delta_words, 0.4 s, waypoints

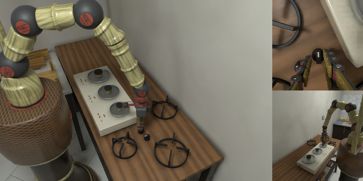R 17 952 794, -1 100 0, -3 0 100, 26. Base. Camera 1008, -1 66 76, 100 1 0

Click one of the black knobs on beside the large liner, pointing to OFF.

R down 16 tipaway 0 B500500500
